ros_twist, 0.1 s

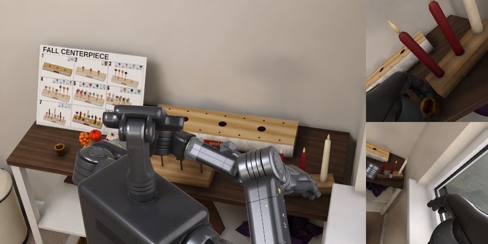R 187 -264 459, 0 0 -100, 100 0 0, 96, tips 15 -12 123, 21 106 124, 4 106 125, -13 107 122, -28 104 102. L 503 61 33, 7 5 -100, -86 -51 -8, 28, tips 15 -24 124, 24 -65 126, 6 -68 125, -10 -40 66, -21 -39 60. Base. Camera -560 -802 1446, 51 58 -63, 72 -69 -6

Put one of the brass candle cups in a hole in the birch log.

right_twist: {linear: {x: 0.000, y: 0.000, z: 0.000}, angular: {x: 0.00, y: 0.00, z: 0.00}}
right_gripper: {position: 0.096}
right_thumb: {thumb_x: 0.000, thumb_y: 0.000, thumb_z: 0.000}
right_index: {index_x: 0.000, index_y: 0.000, index_z: 0.000}
right_middle: {middle_x: 0.000, middle_y: 0.000, middle_z: 0.000}
right_ring: {ring_x: 0.000, ring_y: 0.000, ring_z: 0.000}
right_little: {little_x: 0.000, little_y: 0.000, little_z: 0.000}
left_twist: {linear: {x: 0.000, y: 0.000, z: 0.000}, angular: {x: 0.00, y: 0.00, z: 0.00}}
left_gripper: {position: 0.022}
left_thumb: {thumb_x: 0.000, thumb_y: 0.019, thumb_z: 0.001}
left_index: {index_x: 0.001, index_y: -0.013, index_z: -0.004}
left_middle: {middle_x: 0.000, middle_y: 0.012, middle_z: 0.000}
left_ring: {ring_x: 0.000, ring_y: 0.000, ring_z: 0.000}
left_little: {little_x: 0.000, little_y: 0.000, little_z: 0.000}
cmd_vel: {linear: {x: 0.000, y: 0.000}, angular: {z: 0.00}}
